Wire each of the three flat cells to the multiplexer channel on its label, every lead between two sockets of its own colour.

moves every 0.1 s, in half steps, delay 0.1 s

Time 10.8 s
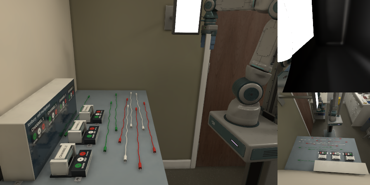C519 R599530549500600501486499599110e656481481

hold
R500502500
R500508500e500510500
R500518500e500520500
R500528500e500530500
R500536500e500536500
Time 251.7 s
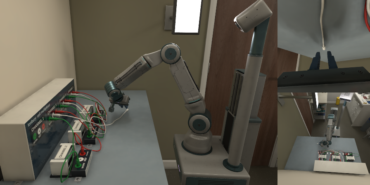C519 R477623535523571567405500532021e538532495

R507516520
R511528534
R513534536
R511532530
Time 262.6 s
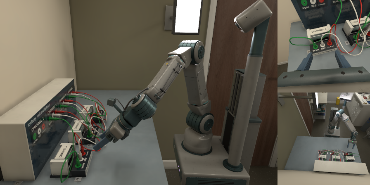C519 R464606409428569508512501599066e557526465

R562460504500500500515
R548468502
R534478501
R516490501
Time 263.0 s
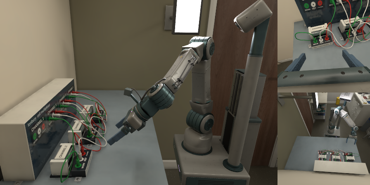C519 R478597409428569508512501599110e569523471

R504498502
hold
hold
hold
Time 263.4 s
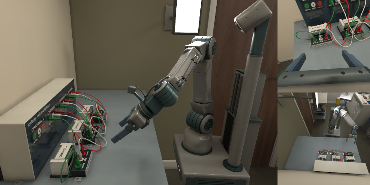C519 R480596409428569508512501599110e570522472

hold
hold
hold
hold
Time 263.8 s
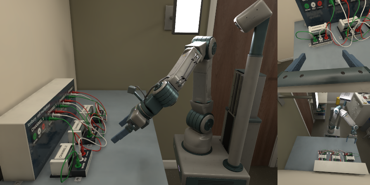C519 R480596410428569508512501599110e570522472

hold
hold
hold
hold
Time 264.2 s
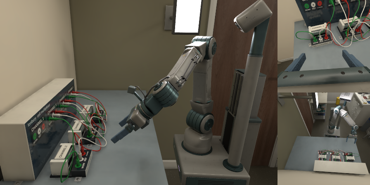C519 R480596409428569508512501599110e570522472

done
